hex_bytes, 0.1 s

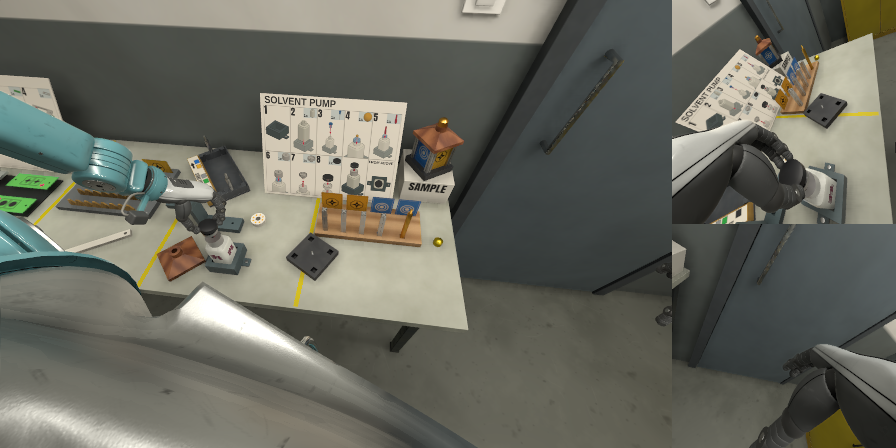R 603 476 187, 0 100 0, 63 0 78, 96, tips 15 -12 123, 24 105 124, 6 106 125. L -296 503 366, -7 99 -11, -73 -13 -68, 34, tips 16 -22 124, 24 -72 126, 6 -72 125. Base. Camera 678, 0 81 59, 100 0 0

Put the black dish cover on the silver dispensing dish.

8008008008008008000008008008008008008008008008007FC809808800800800CB9800800800800800800800800800800800800
